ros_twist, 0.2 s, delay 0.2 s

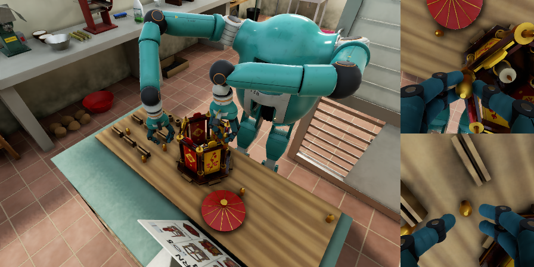R 480 -316 80, -5 3 -100, -79 61 6, 28, tips 0 -23 145, 12 22 146, -12 22 147. L 461 -34 231, 0 9 -100, 13 -99 -9, 10, tips 0 14 145, 12 -13 146, -12 -13 147. Base. Camera 960 189 776, -60 -39 -70, -52 85 -2

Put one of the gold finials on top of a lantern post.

right_twist: {linear: {x: 0.000, y: 0.000, z: 0.000}, angular: {x: 0.00, y: 0.00, z: 0.00}}
right_gripper: {position: 0.029}
right_thumb: {thumb_x: 0.000, thumb_y: 0.000, thumb_z: 0.000}
right_index: {index_x: 0.000, index_y: 0.000, index_z: 0.000}
right_middle: {middle_x: 0.000, middle_y: 0.000, middle_z: 0.000}
left_twist: {linear: {x: 0.000, y: 0.000, z: 0.005}, angular: {x: 0.00, y: 0.00, z: 0.00}}
left_gripper: {position: 0.015}
left_thumb: {thumb_x: 0.000, thumb_y: 0.014, thumb_z: -0.001}
left_index: {index_x: 0.000, index_y: -0.015, index_z: 0.003}
left_middle: {middle_x: 0.000, middle_y: -0.015, middle_z: 0.001}
cmd_vel: {linear: {x: 0.000, y: 0.000}, angular: {z: 0.00}}
